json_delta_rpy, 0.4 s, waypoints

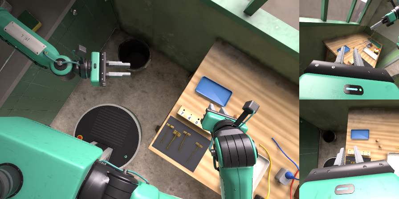R 418 -454 421, 48 4 -87, 5 -100 -1, 28. L 436 -123 380, 38 -90 -19, -88 -42 21, 26. Camera 324 -252 1017, 7 2 -100, 37 -93 0

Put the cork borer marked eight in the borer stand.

{"right": {"position": {"x": -11.6, "y": -5.5, "z": -145.1}, "rotation": {"roll": 0.4, "pitch": 19.3, "yaw": -7.1}}, "left": {"position": {"x": -50.8, "y": -60.7, "z": -95.8}, "rotation": {"roll": 0.6, "pitch": 6.2, "yaw": -1.6}}}
